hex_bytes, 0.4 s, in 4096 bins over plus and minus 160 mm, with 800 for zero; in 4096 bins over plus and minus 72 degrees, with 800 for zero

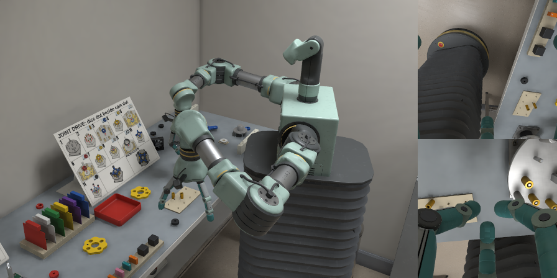R -90 861 1528, 0 100 1, 92 0 40, 19, tips 0 -17 146, 15 9 146, -15 8 146. L -39 736 1013, 0 100 0, -98 0 -17, 142, tips 0 82 147, 71 -41 147, -71 -41 147. Base. Camera 1004, 1 47 88, 100 -1 0

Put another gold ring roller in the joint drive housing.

48855F887800800800DB08007F38008008008007F780D800800800800800800800000800800800800800800800800800800800800
